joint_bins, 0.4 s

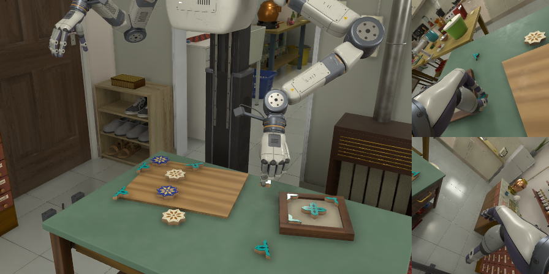R joints -33 37 46 144 56 -86 9, 318 -396 328, 0 0 -100, 100 0 0, 96, tips 15 -12 123, 21 106 124, 4 106 125, -13 107 122, -28 104 102. L joints -15 64 -34 111 -3 -52 97, 365 388 62, 3 -6 -100, -86 -50 0, 1, tips 15 -31 124, 17 -50 125, 7 -44 64, -10 -41 57, -22 -41 51. Torso joints 770. Base. Camera 1331 804 631, -78 -49 -39, -54 84 1

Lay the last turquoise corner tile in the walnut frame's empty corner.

128 128 129 128 129 128 128 255 128 128 128 128 128 128 128 128 128 128 128 128 128 128 128 120 167 137 96 149 196 142 0 128 128 128 128 128 128 128 128 128 128 127 127 128 127 128 128 128 128 128
